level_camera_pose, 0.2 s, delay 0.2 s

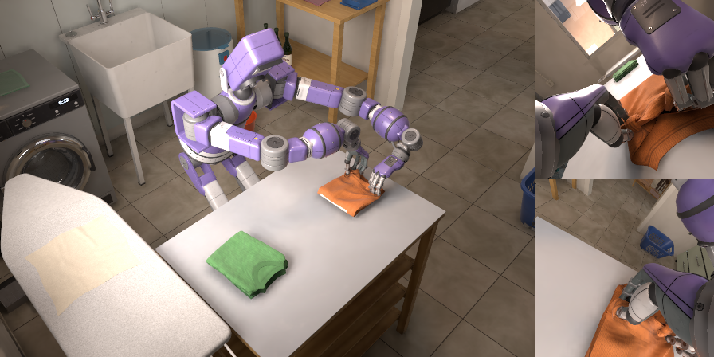R 279 1243 1410, -23 95 -20, 80 30 52, 12, tips 15 35 124, 21 60 125, 4 62 125, -13 62 123. L 358 1243 1307, -23 95 -21, 74 31 60, 14, tips 15 -33 123, 21 -61 126, 4 -62 126, -13 -61 122. Base. Camera 2102, -2 67 74, 100 3 0
R570811602477595480580530552012t500500500i500500500m500500500r500500500 L589811577477595479574531560014t500500500i500500500m500500500r500500500 B500500500

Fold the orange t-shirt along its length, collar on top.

R571811603487598489583517553029t500490501i500509500m500507501r501507499 L590811577489599490577515562030t500508500i500491499m500493499r500493500
